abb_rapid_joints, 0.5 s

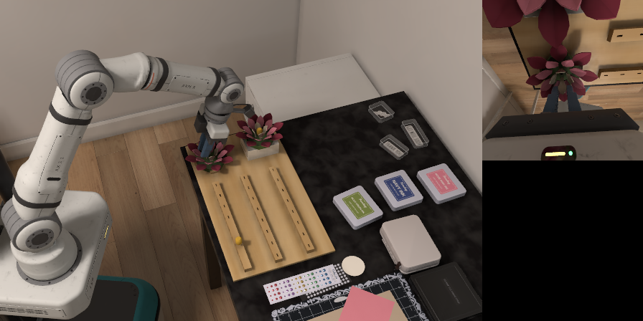R joints -37 27 98 5 74 -170, 427 295 62, -29 -12 -95, 42 -91 -1, 16. Torso joints 290. Base. Camera 642 -741 1258, -7 64 -76, 100 9 -2
MoveAbsJ [-36.8,26.5,97.7,4.5,73.9,-169.9], vmax, fine, tool0;
g_MoveTo 16.1;
Set_torso [289.9];
Set_base [0.0,0.0,0.0];

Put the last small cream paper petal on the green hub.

MoveAbsJ [-36.8,27.0,97.6,4.5,74.1,-169.8], vmax, fine, tool0;
g_MoveTo 13.3;
Set_base [-0.2,0.1,0.0];
